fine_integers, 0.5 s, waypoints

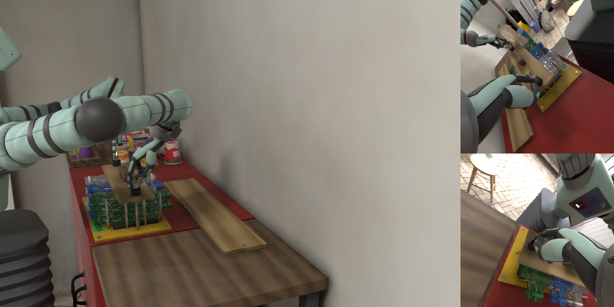R 405 -298 138, 12 -8 -99, -85 50 -15, 0, tips 27 65 80, 27 87 104, 5 34 54. L 456 80 140, 3 14 -99, 21 97 14, 0, tips 27 -65 80, 27 -93 101, 5 -34 54. Base. Camera -54 -1397 506, 52 82 -25, 84 -54 -2
40474,-29829,13843,-15266,26617,-2023,0,2709,6531,7978,2684,8661,10372,469,3376,5362,45603,7997,14049,3401,30993,2188,0,2747,-6537,7959,2715,-9275,10142,475,-3388,5391,0,0,0

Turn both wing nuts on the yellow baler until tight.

43443,-28354,13884,-15228,26643,-2000,49,2700,6524,7976,2410,9482,10130,468,3378,5352,47146,6117,14000,3340,30983,2188,0,2831,-6564,7996,2399,-8890,10305,440,-3381,5437,6,-9,3
